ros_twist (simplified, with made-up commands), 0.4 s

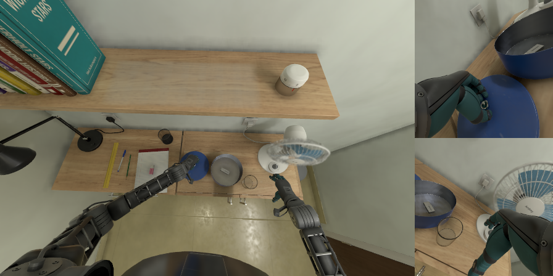R 274 -335 176, -1 0 -100, 100 0 -1, 96, tips 15 -12 123, 21 106 124, 4 106 125, -13 107 122. L 390 107 33, 0 0 -100, -90 43 1, 28, tips 16 -25 124, 24 -69 125, 6 -68 125, -10 -40 66. Base. Head 5 68. Camera 217 5 947, 37 3 -93, 9 -100 0

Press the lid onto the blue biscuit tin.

right_twist: {linear: {x: 0.000, y: 0.000, z: 0.000}, angular: {x: 0.00, y: 0.00, z: 0.00}}
right_gripper: {position: 0.096}
right_thumb: {thumb_x: 0.000, thumb_y: 0.000, thumb_z: 0.000}
right_index: {index_x: 0.000, index_y: 0.000, index_z: 0.000}
right_middle: {middle_x: 0.000, middle_y: 0.000, middle_z: 0.000}
right_ring: {ring_x: 0.000, ring_y: 0.000, ring_z: 0.000}
left_twist: {linear: {x: 0.000, y: 0.000, z: 0.000}, angular: {x: 0.00, y: 0.00, z: 0.00}}
left_gripper: {position: 0.018}
left_thumb: {thumb_x: 0.000, thumb_y: -0.010, thumb_z: 0.000}
left_index: {index_x: 0.000, index_y: 0.008, index_z: 0.001}
left_middle: {middle_x: 0.000, middle_y: 0.013, middle_z: 0.000}
left_ring: {ring_x: 0.000, ring_y: 0.000, ring_z: 0.000}
cmd_vel: {linear: {x: 0.000, y: 0.000}, angular: {z: 0.000}}
head: {pan: 0.00, tilt: 0.00}
